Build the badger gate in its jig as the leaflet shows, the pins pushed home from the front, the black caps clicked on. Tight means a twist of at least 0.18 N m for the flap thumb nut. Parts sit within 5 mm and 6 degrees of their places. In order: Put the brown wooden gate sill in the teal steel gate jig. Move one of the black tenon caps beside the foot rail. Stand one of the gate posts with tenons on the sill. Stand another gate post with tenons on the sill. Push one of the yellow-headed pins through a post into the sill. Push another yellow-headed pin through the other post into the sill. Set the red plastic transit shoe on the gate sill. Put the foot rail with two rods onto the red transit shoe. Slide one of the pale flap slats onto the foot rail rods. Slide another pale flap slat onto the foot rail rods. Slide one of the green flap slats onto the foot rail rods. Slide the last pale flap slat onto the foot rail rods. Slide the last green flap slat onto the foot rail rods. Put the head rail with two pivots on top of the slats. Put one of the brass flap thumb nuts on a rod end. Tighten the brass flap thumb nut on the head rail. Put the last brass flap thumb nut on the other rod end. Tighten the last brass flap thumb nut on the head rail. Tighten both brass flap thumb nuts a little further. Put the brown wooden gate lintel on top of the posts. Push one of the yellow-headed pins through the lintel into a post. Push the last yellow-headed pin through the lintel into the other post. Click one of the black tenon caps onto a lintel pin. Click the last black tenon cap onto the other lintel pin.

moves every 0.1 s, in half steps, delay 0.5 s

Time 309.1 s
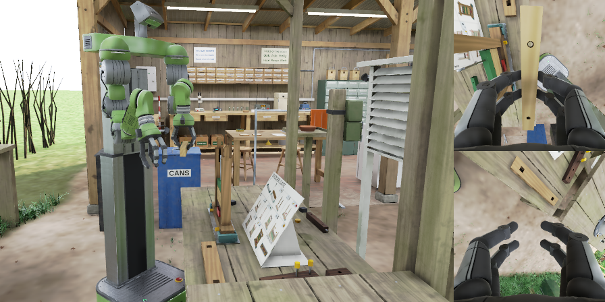C510 R435570584525591468564460434036t519474646i518527647m482527647r482473647e384552660 L452566649501600500400501499017t518516646i518483646m482483646r482517646e438523723

hold
hold
L499500504
R501496504 L501500506
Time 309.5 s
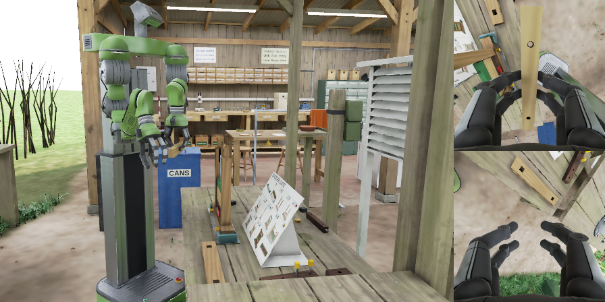C510 R435570584525591468564460434036t519474646i518527647m482527647r482473647e384552660 L447566646499600500401499511017t518516646i518483646m482483646r482517646e436523720

L501498506
hold
hold
hold
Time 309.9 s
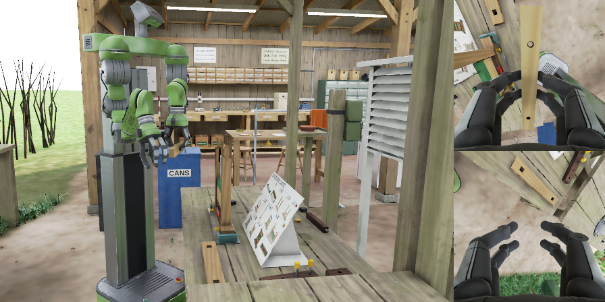C510 R435570584525591468564460434036t519474646i518527647m482527647r482473647e384552660 L447566646499600500401499511017t518516646i518483646m482483646r482517646e437523720

B501501505
B506504518
B511508536
L507500505500500500500 B516512551
B518513558
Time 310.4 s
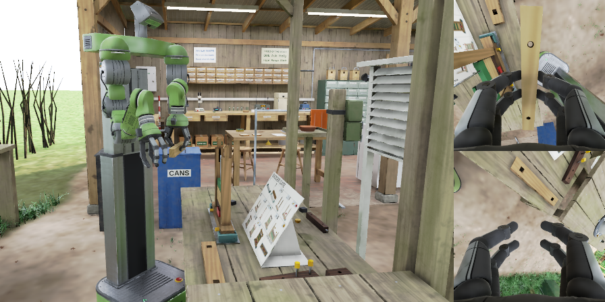C510 R435570584525591468564460434036t519474646i518527647m482527647r482473647e384552660 L447566647499600500401499511017t518516646i518483646m482483646r482517646e437523721

Li500539476r500467483 B518513558
L500498502 B515512550
B511508536
B505504517
